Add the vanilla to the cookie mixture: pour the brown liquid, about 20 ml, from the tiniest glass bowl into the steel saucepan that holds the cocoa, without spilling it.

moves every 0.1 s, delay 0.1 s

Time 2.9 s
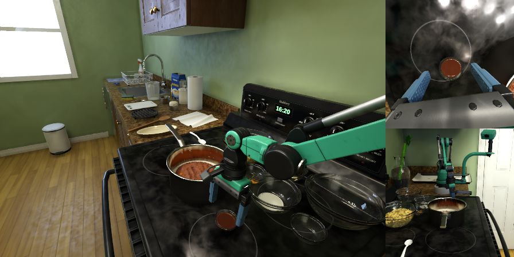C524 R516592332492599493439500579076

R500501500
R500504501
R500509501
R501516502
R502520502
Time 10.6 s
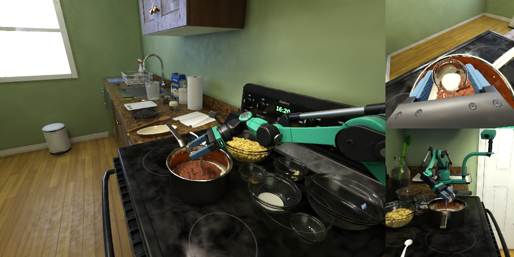C524 R495575372412548495495500600058

R499496500499500519500
R499496500499500519500
R500496500499500518500
R500496500499500516500
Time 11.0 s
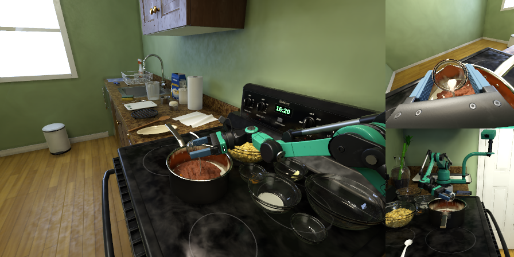C524 R494573372402521495495500600058

R500497500499500513500
R500498500499500508500
R500499500500500504500
R500500500500500502500
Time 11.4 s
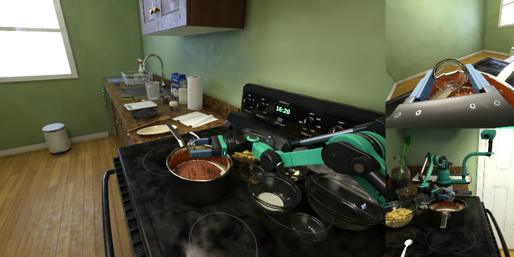C524 R494572372400505495495500600058

R500500500500500501500
hold
hold
R500500500500499497500
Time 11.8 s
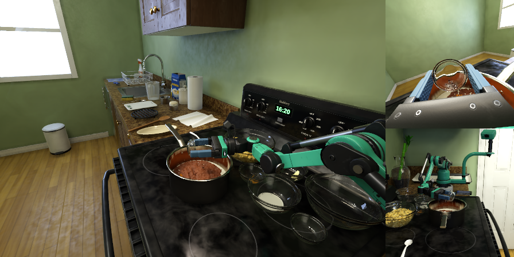C524 R494572372400503495495500600058

R500501500501497494500
R500502499501495489500
R500502499501494485500
R500502499502493483500
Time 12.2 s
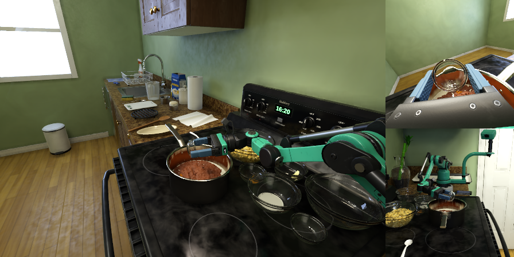C524 R494572372402515490490500599058

R501502498503492482500
R503502495503492482500
R505502491504493482500
R507503487505493483500
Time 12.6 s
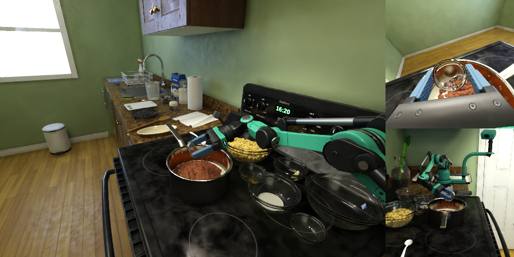C524 R495573370411541480478500598058

R509502484505492483500
R512502480505492482500
R514502476505492482500
R515502473506493483500
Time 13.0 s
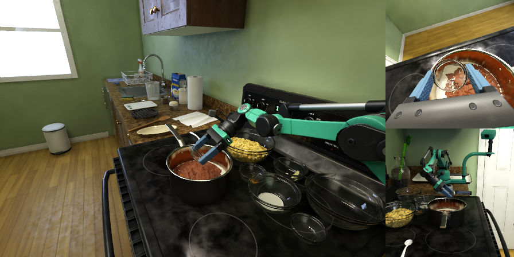C524 R500574363427564475468500595058

R515502472506493484500
R516502470507492483500
R516501471507492483500
R516501472508492484500
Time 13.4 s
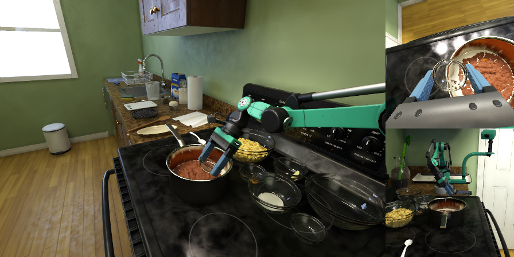C524 R506575350449582476457500590058

R516503473508492485500
R515507475509492484500
R513511478509493484500
R511516482509493486500
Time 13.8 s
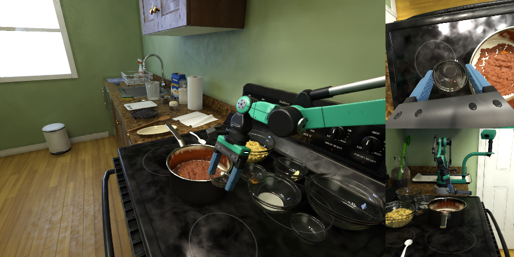C524 R513577339472595483447500585058

R509519486509494487500
R507522490507495490500
R504524494504496493500
R502526497502498496500
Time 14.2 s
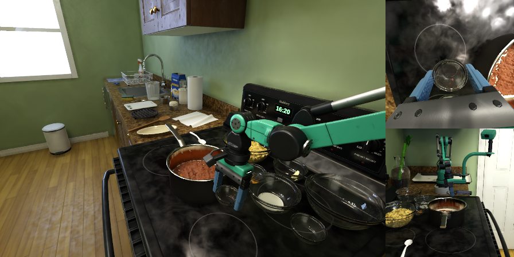C524 R517586333489599493440500580058

R501526499
R500524500
R500523500
R500520500
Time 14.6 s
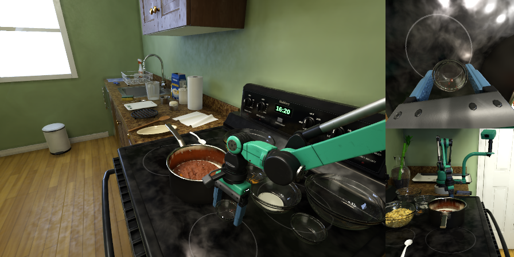C524 R517597333492599494439500579058

R500517500
R500512500
R500508500
hold
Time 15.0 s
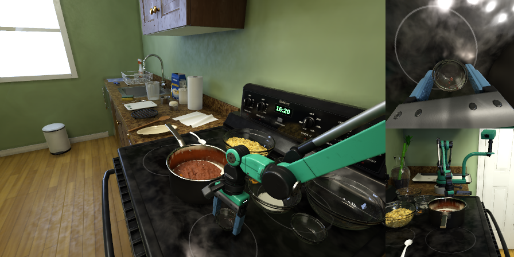C524 R517604333492599494439500579058

R500501500
hold
hold
R500500500500500500518
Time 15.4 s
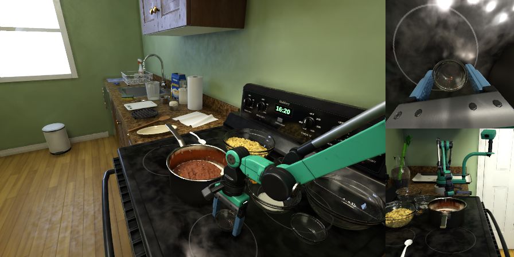C524 R517604333492599494439500579058

hold
hold
hold
hold
